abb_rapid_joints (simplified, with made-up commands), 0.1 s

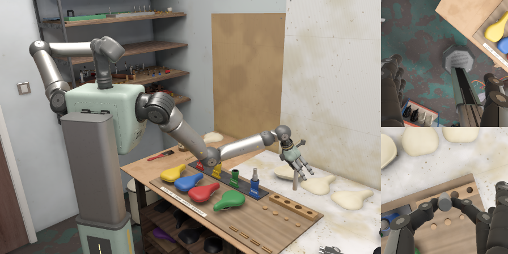R joints 22 26 60 77 8 -87 64, 395 -807 239, 26 -31 -91, -73 -68 2, 14, tips 0 -16 144, 23 85 142, 0 15 146, -23 82 144. L joints 149 44 -128 116 -79 38 -118, 451 262 537, 0 0 -100, 0 -100 0, 126, tips 0 76 145, 23 -74 147, 0 -74 147, -23 -74 147. Torso joints 871. Base. Camera -1139 -769 1059, 88 29 -36, 29 -95 -5
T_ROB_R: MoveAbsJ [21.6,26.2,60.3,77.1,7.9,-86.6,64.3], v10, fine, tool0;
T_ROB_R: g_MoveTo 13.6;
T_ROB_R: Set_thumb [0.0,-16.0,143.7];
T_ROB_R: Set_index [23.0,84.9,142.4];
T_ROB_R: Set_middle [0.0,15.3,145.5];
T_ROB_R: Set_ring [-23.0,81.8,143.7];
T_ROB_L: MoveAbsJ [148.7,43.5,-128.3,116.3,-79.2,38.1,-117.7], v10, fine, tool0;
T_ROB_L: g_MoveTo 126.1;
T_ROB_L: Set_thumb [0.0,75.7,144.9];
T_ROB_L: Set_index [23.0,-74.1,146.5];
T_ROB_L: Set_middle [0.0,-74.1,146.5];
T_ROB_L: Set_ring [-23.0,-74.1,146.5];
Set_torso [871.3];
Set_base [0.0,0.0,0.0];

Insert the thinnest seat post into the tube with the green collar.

T_ROB_R: MoveAbsJ [20.8,23.2,53.9,81.1,11.1,-87.8,67.9], v300, fine, tool0;
T_ROB_R: g_MoveTo 0.5;
T_ROB_R: Set_thumb [0.0,9.6,130.9];
T_ROB_R: Set_index [23.0,84.8,142.5];
T_ROB_R: Set_middle [0.0,-21.5,122.6];
T_ROB_R: Set_ring [-23.0,81.4,143.9];
T_ROB_L: MoveAbsJ [148.8,43.6,-128.3,116.4,-79.1,38.1,-117.6], v10, fine, tool0;
Set_base [-0.2,0.1,0.0];
